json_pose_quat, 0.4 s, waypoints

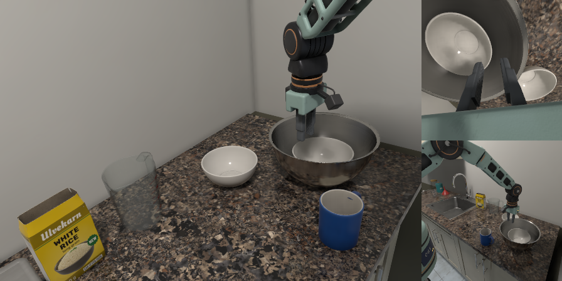R 676 96 143, 2 -1 -100, -64 77 -2, 25. Camera 32 294 520, 88 3 -48, -3 -99 -12
{"arm": {"position": [0.676, 0.096, 0.143], "rotation": [0.005, -0.342, 0.940, -0.009], "gripper": 0.025}}

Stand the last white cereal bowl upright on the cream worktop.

{"arm": {"position": [0.677, 0.092, 0.048], "rotation": [0.010, -0.341, 0.940, -0.025]}}
